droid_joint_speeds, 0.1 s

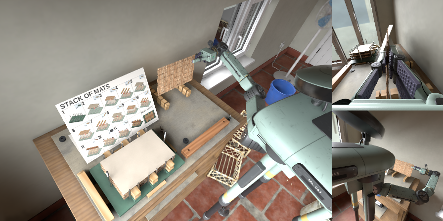R joints 51 78 -66 66 -18 93 -64, 770 3 225, -22 97 3, 96 22 -16, 5. Torso joints 620. Base. Camera 7 641 891, 55 -36 -76, -44 -89 11

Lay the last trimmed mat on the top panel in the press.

[0.57, 0.18, -0.41, 0.91, 0.48, -0.56, 1.12, 1.00, -0.006, 0.000, 0.000, 0.00]
